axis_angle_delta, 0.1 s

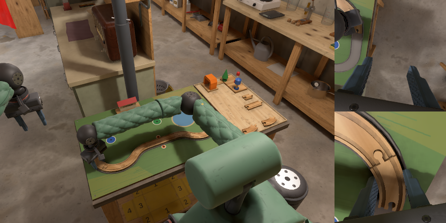R 609 318 33, 0 0 -100, -50 86 0, 39. L 621 480 364, 0 0 -100, -1 100 0, 54. Base. Camera -121 265 965, 67 -29 -68, -41 -91 -2

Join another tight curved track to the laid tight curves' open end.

right position: 0.0 0.0 -0.5; gripper: 2.5
left position: 0.0 0.0 0.0
base: 0.0 0.0 0.0
